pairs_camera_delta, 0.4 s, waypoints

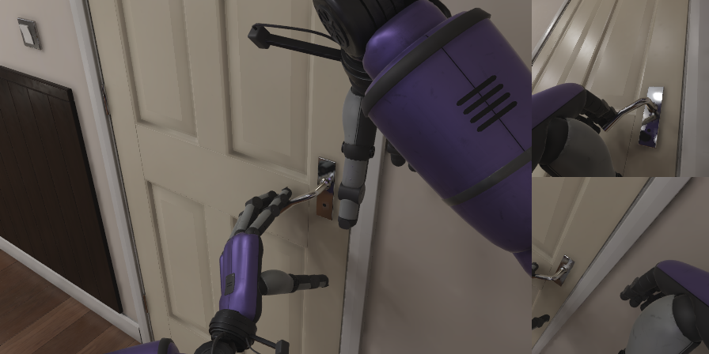R 174 7 769, 2 86 52, 59 -43 69, 168, tips 26 -18 216, 37 182 218, 7 183 219, -22 184 213, -49 181 180. L 77 138 1107, 71 -22 67, 41 91 -13, 168, tips 26 19 216, 37 -189 216, 7 -183 219, -22 -184 213, -49 -181 180. Camera 1592, -2 -86 -52

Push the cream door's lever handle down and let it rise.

R: position x=+2 y=+1 z=+1 | L: position x=-10 y=+2 z=+12 rotation rx=+4.5 ry=-3.9 rz=+7.9 grip=-11 thumb thumb_x=+0 thumb_y=+0 thumb_z=+0 index index_x=-1 index_y=+32 index_z=+8 little little_x=+0 little_y=+0 little_z=+0
